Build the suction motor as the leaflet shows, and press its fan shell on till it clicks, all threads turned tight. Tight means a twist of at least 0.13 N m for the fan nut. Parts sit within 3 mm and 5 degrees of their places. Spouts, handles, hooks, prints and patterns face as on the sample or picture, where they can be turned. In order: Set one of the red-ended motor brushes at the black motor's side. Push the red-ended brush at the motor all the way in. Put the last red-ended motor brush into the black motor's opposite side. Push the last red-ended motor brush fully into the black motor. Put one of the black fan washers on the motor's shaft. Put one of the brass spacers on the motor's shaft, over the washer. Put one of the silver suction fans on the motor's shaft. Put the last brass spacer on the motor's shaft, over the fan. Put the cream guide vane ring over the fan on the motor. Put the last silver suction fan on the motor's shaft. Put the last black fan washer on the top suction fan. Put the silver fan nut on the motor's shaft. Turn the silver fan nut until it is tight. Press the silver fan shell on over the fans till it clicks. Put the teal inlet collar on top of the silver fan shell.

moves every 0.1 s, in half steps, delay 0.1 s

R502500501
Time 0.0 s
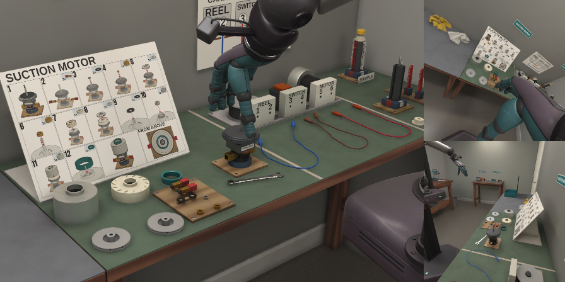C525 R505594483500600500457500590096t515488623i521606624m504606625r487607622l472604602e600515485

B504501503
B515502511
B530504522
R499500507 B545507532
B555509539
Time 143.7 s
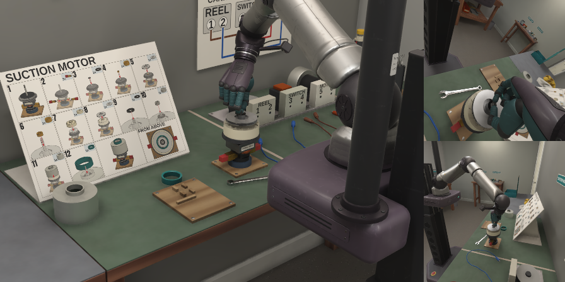C525 R518659641500600500460500408001t517535606i519558608m506544572r490541564l478540558e535567591

Rt502497500i499505500
Rt500497500i500505500
Rt496498500i504503500
Rt491500500i507499500
Rt489502500i509496500
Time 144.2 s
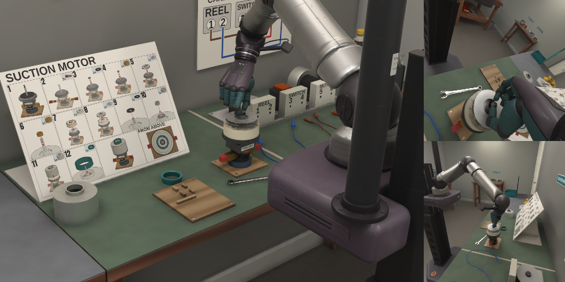C525 R518660641500600500460500409006t518532606i520562608m506544572r490541564l478540558e535567591

Rt492503500i506495500
Rt498504499i502495499
Rt503506499i497494498
Rt505507499i495493498
Rt505505499
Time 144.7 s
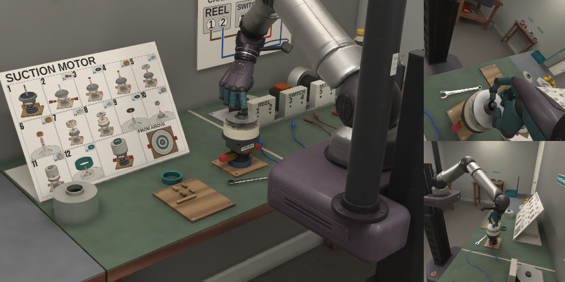C525 R518659641500600500460500409000t509537606i527556607m506544572r490541564l478540558e535567591

Rt505504499i497496499
Rt505504498i497496498
Rt506504497
Rt506504497i496496497
Rt506504497i496496497
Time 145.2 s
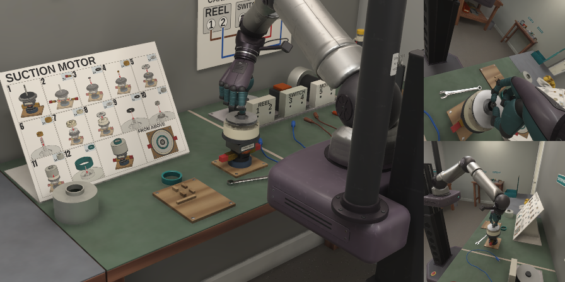C525 R518659641500600500460500408000t512536607i524556609m506544572r490541564l478540558e535567591

Rt506505497
Ri498496497
Rt504505498
Rt502499500i498501499
Rt502498500i499504500
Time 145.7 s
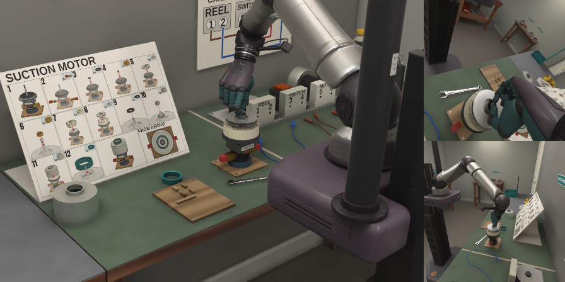C525 R518659641500600500460500409001t517535606i519558609m506544572r490541564l478540558e535567591

Rt502497500i500505500
Rt498498500i502503500
Rt493500500i506500500
Rt490501500i509497500
Rt490502500i508496500
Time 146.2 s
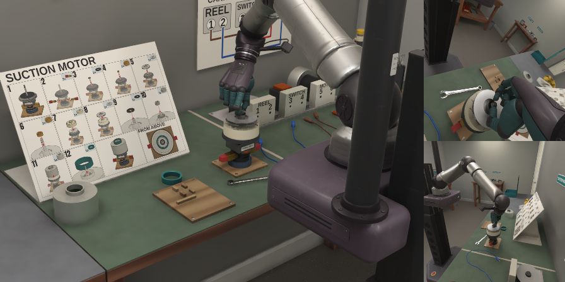C525 R518660641500600500460500409006t516533606i521562608m506544572r490541564l478540558e535567591

Rt496503500i504496499
Rt501506499i499494498
Rt505507499i496493498
Rt506505499
Ri497496499
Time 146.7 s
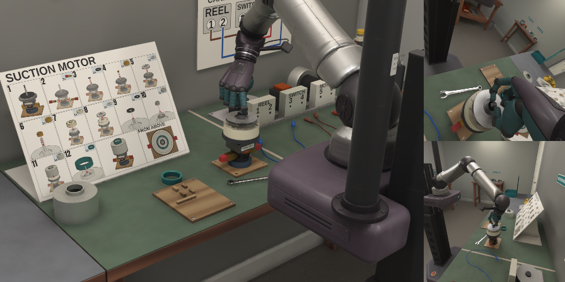C525 R518659641500600500460500409000t509537606i527555607m506544572r490541564l478540558e535567591

Ri497497498
Rt505504498i496497498
Rt506504497
Rt506504497i496496497
Rt506504497
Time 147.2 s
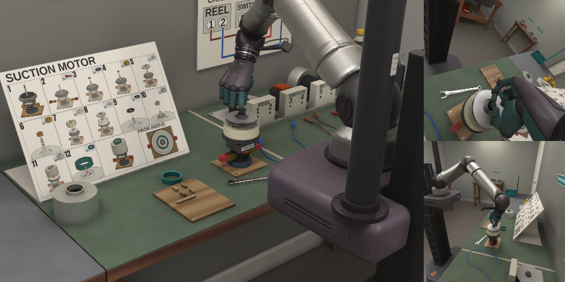C525 R518659641500600500460500408000t513536607i524556609m506544572r490541564l478540558e535567591

Rt505505497i497496497
Rt504505498i498496498
Rt502500500i498501500
Rt502498500i499503500
Rt502497500i499505500
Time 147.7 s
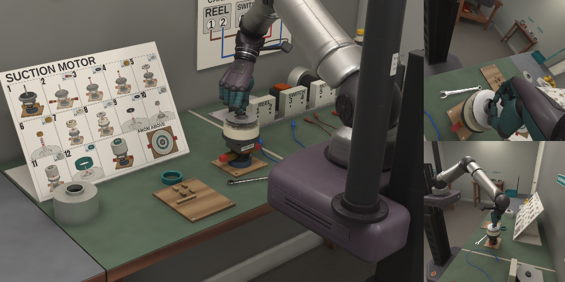C525 R518659641500600500460500409001t517535606i519558608m506544572r490541564l478540558e535567591

Rt500498500i501504500
R501500498t495499500i505502500
Rt491501500i509498500
Rt490502500i509496500
Rt493503500i505495500
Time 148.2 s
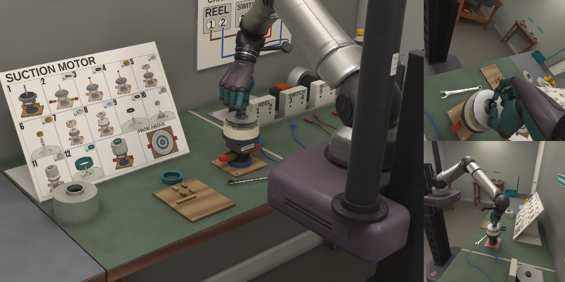C525 R518660641500600500460500409005t514533606i523562608m506544572r490541564l478540558e535567591

Rt499504500i500495499
Rt503506499i496493498
Rt505507498i495493497
Rt505505498i497496498
Rt505504498
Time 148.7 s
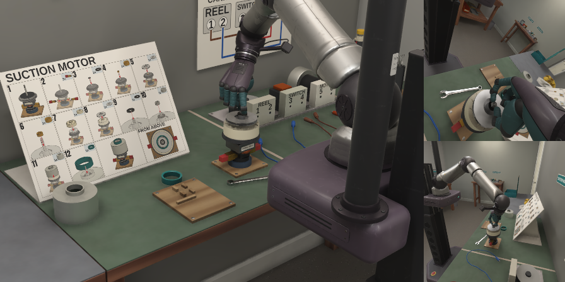C525 R518660641500600500460500409000t509537606i526555608m506544572r490541564l478540558e535567591

Rt506504498i497496498
Rt506504498i496497498
Rt506504497
Rt506504497i496496497
Rt506505497i497496497
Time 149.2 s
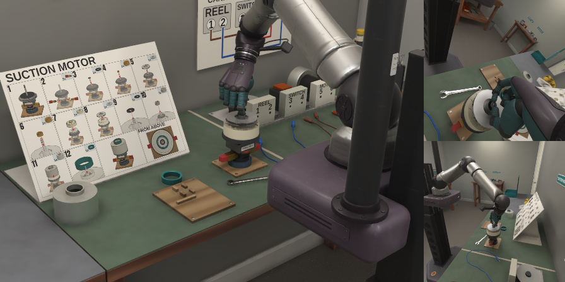C525 R518660641500600500460500408000t514536607i523557609m506544572r490541564l478540558e535567591

hold
Rt504505498
Rt502499500i499501500
Rt502497499i499504499
Rt500497500i499505500
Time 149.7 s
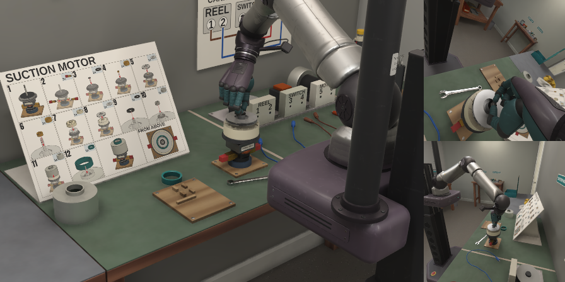C525 R518660641500600500460500408001t518535606i519558608m506544572r490541564l478540558e535567591

Rt497498500i503503500
Rt492500500i507500500
Rt490502500i510497500
Rt492503500i507496500
Rt497504500i503495499
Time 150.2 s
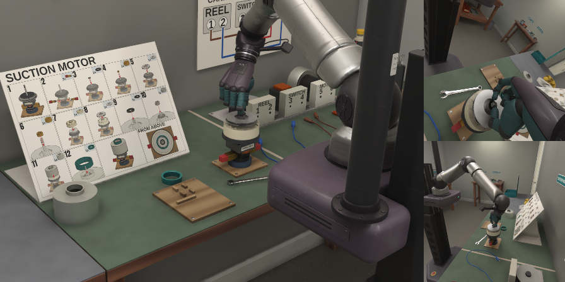C525 R518660641500600500460500409005t512533606i525561608m506544572r490541564l478540558e535567591

Rt502506499i498494498
Rt504507499i495493498
Rt505505499
hold
Rt505504498i497496498
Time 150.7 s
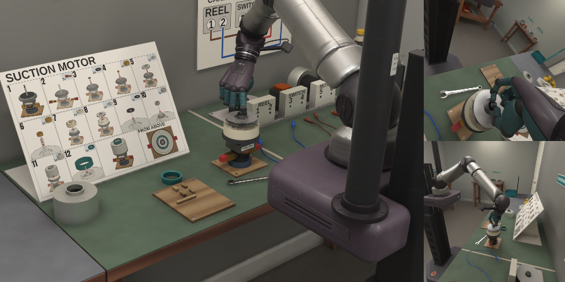C525 R518659641500600500460500409000t509537607i526555608m506544572r490541564l478540558e535567591

Rt506504497
Rt506504497i496496497
Rt506504497i496496497
Rt505505497
Rt505505497i497496497
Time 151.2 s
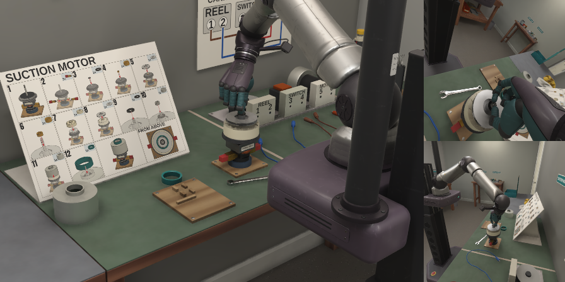C525 R518659641500600500460500408000t514535607i523557608m506544572r490541564l478540558e535567591

hold
Rt503499500i499500500
Rt502498500i500503500
Rt501497500i499505500
Rt498498500i501504500
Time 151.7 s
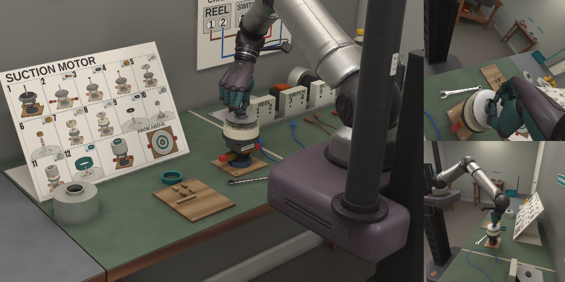C525 R518660641500600500460500409002t519534606i518559608m506544572r490541564l478540558e535567591

Rt494499500i506501500
Rt490501500i509498500
Rt490502500i509496500
Rt494503500i504495500
Rt500505499i499494499
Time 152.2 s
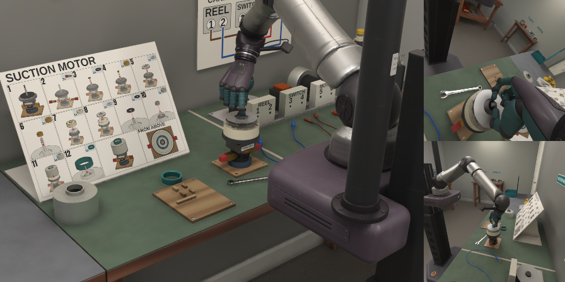C525 R518660641500600500460500409004t510533606i527560608m506544572r490541564l478540558e535567591

Rt504507499i496493498
Rt505507499i496494498
Rt505504499
hold
Rt506503498i497497497
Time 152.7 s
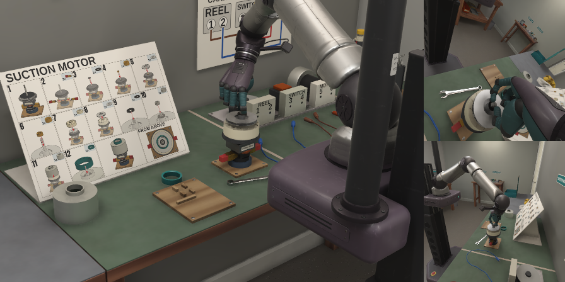C525 R518659641500600500460500409000t509538607i526555608m506544572r490541564l478540558e535567591

Rt506503497i496497497
Rt507504497i496497497
Rt506504497i496496497
Rt506505498i497496498
hold
